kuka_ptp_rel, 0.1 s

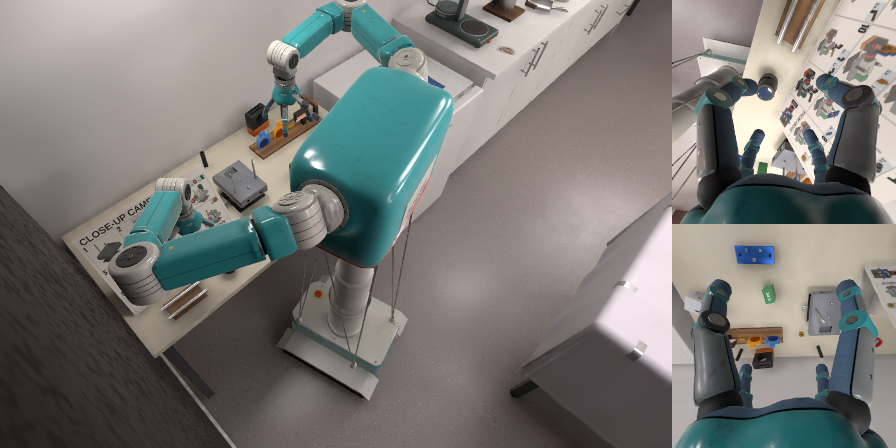R joints 79 53 -72 122 91 -87 58, 359 -158 1160, -1 0 -100, 89 46 0, 126, tips 0 -73 123, 72 0 123, 0 72 123, -72 0 123. L joints 62 66 -79 113 78 -73 -63, 395 292 1030, -1 0 -100, 56 83 0, 82, tips 0 51 124, 44 0 124, 0 -44 124, -44 0 124. Torso joints 644. Base. Camera -230 672 2064, 24 -51 -83, -87 -48 4

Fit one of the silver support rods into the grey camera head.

R: PTP_REL {A1 0.03, A2 -0.01, A3 0.01, A4 0.11, A5 0.00, A6 -0.02, A7 0.12}
L: PTP_REL {A1 -1.70, A2 0.32, A3 -0.76, A4 -3.10, A5 -0.24, A6 2.39, A7 -7.18}
L: GRIP(64.1)
L: SET_thumb({thumb_x 0.0, thumb_y -3.1, thumb_z 0.0})
L: SET_index({index_x -3.8, index_y 0.0, index_z 0.0})
L: SET_middle({middle_x 0.0, middle_y 3.8, middle_z 0.0})
L: SET_ring({ring_x 3.8, ring_y 0.0, ring_z 0.0})
